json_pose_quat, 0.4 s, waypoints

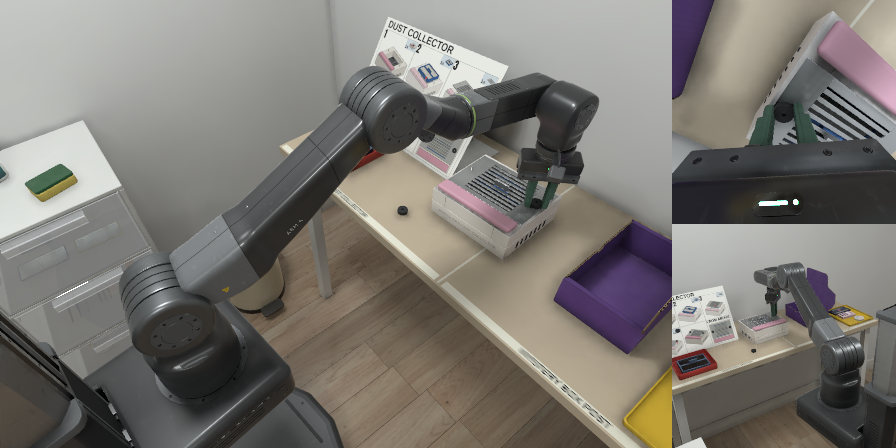R 770 -230 95, 0 0 -100, -56 83 0, 23. Camera 25 -478 765, 43 55 -72, 73 -68 -7
{"arm": {"position": [0.770, -0.230, 0.095], "rotation": [0.000, 0.294, -0.956, 0.001], "gripper": 0.023}}

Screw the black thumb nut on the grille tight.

{"arm": {"position": [0.769, -0.230, 0.095], "rotation": [0.001, 0.149, -0.989, 0.000], "gripper": 0.033}}
